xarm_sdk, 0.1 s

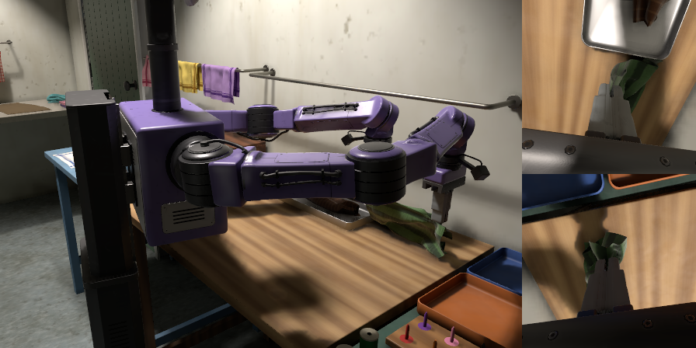R 606 -268 110, 0 1 -100, -97 -26 0, 3. L 557 -86 110, 1 0 -100, 97 26 1, 2. Base. Camera -137 -993 536, 36 88 -32, 92 -38 -1
right.set_servo_cartesian([606.1, -268.4, 110.2, -179.8, 0.3, -75.0])
right.set_gripper_position(24)
left.set_servo_cartesian([556.6, -86.1, 110.4, 179.7, 0.3, 105.2])
left.set_gripper_position(22)
base.move(0.0, 0.0, 0.0)

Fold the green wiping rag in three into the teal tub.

right.set_servo_cartesian([595.9, -278.6, 133.3, -180.0, -0.1, -75.2])
right.set_gripper_position(37)
left.set_servo_cartesian([544.8, -86.9, 133.8, 179.7, -0.2, 105.2])
left.set_gripper_position(37)
base.move(0.1, 0.0, 0.0)
